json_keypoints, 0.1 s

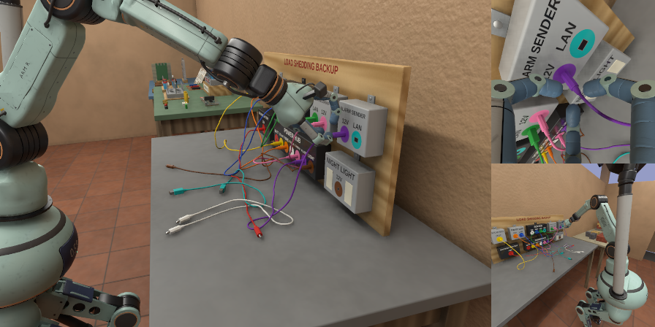R 666 -219 221, 80 0 -61, -61 0 -80, 27, tips 0 -22 133, 18 11 133, -19 11 133. Base. Camera 318 -869 424, 22 91 -35, 97 -25 -4
{"arm": {"points": [570.8, -219.6, 293.6, 680.5, -219.0, 239.7, 652.0, -219.1, 202.2], "thumb": [0.0, -21.7, 132.6], "index": [18.4, 10.7, 133.0], "middle": [-18.8, 10.8, 132.7]}, "base": [0.0, 0.0, 0.000]}

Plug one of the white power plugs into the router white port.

{"arm": {"points": [560.8, -218.7, 314.4, 670.8, -218.5, 260.9, 642.1, -218.9, 223.0], "thumb": [0.0, -22.2, 132.2], "index": [18.9, 11.2, 133.0], "middle": [-18.9, 10.3, 132.6]}, "base": [0.2, 0.0, 0.000]}
